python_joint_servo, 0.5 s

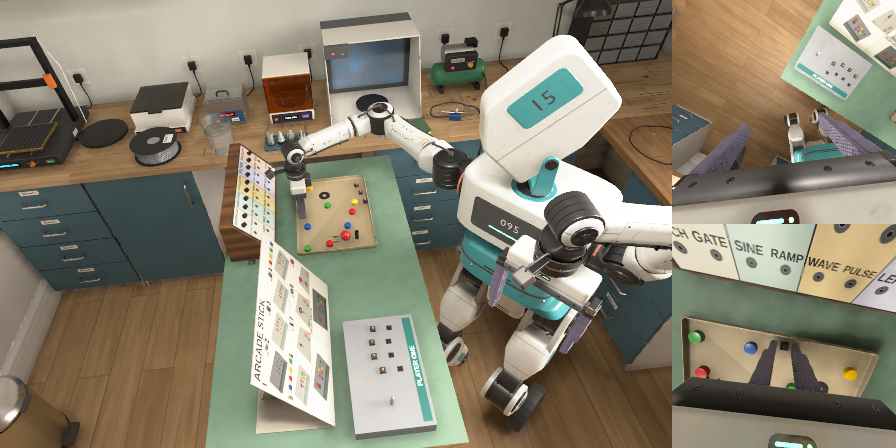R joints 85 104 -91 85 -88 84 17, 267 -667 844, 0 0 -100, -60 -80 0, 28. L joints 157 23 -128 77 -33 104 -141, 404 176 1224, 0 0 -100, 0 -100 0, 128. Torso joints 305. Base. Camera 924 288 1951, -45 -53 -72, -71 70 -7
right.servo_j([1.480, 1.823, -1.596, 1.478, -1.537, 1.458, 0.295])
right.gripper.move(0.028)
left.servo_j([2.739, 0.408, -2.228, 1.336, -0.582, 1.817, -2.454])
left.gripper.move(0.128)
torso.move(0.305)
base.move(0.000, 0.000, 0.000)

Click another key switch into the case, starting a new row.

right.servo_j([1.482, 1.826, -1.575, 1.484, -1.540, 1.480, 0.297])
right.gripper.move(0.000)
